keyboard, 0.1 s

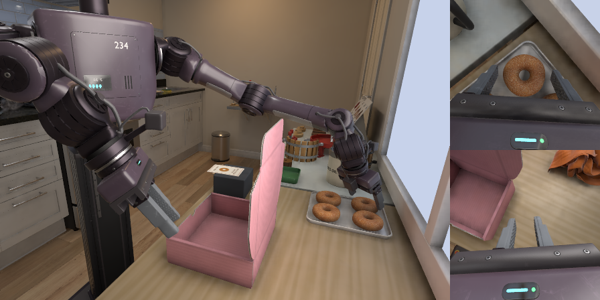R -83 239 372, 57 82 6, 11 0 -99, 30. L 444 380 742, 49 84 23, 41 1 -91, 89. Base. Camera 424, 1 30 95, 100 -2 0

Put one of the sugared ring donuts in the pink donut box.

L> d1 f7 x5
